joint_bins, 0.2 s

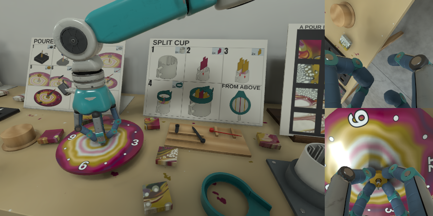R joints 83 30 -92 78 92 -70 166, 492 -99 919, -2 0 -100, -22 -98 0, 18, tips 0 -16 122, 15 0 122, 0 15 122, -16 0 122. L joints 36 37 -30 120 36 -99 87, 481 203 1005, 50 -9 -86, -74 -57 -36, 32, tips 0 26 122, 19 0 91, 0 -20 123, -19 0 91. Torso joints 529. Base. Head -34 27. Camera 153 -51 1152, 74 -49 -45, -55 -83 0

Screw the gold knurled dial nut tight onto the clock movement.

128 128 128 128 128 128 126 7 128 120 132 139 128 135 126 138 134 116 128 136 128 128 128 128 128 128 128 65 128 128 128 128 128 128 128 128 128 128 128 128 128 128 128 128 128 128
